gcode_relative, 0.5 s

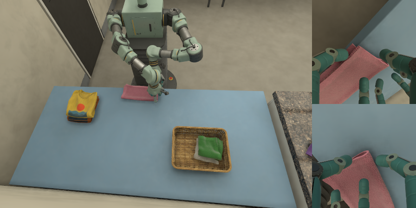R 552 111 851, -5 0 -100, 56 -83 -3, 44, tips 0 -30 147, 26 15 146, -26 15 146. L 447 107 843, 50 10 -86, 19 96 22, 57, tips 0 36 147, 32 -18 147, -32 -18 146. Base. Camera 1166 228 1835, -49 -10 -87, -8 99 -7

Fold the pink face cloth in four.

T1 G91 G1 X-1.4 Y-2.7 Z-21.0 A0.0 B0.0 C0.0 S44.4
T2 G91 G1 X0.9 Y-3.0 Z-24.3 A-0.1 B0.1 C0.5 S57.0
